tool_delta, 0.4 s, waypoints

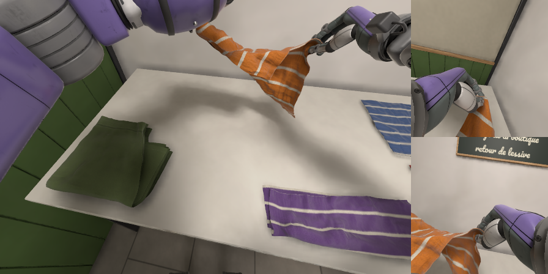R 265 173 412, -34 76 56, 31 -47 83, 0, tips 15 45 122, 21 56 125, 4 55 124, -13 52 122. L -31 131 494, 3 65 76, 100 0 -5, 0, tips 15 -46 121, 21 -57 124, 4 -56 123, -12 -55 121. Base. Head 0 52. Camera 1280, 0 79 62, 100 0 0

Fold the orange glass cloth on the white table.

R477532475505490494500t501509496i499491497m500498499r500500500 L479509502498497502500t501494498i500506498m500500500r500500500 B500500500 E500501
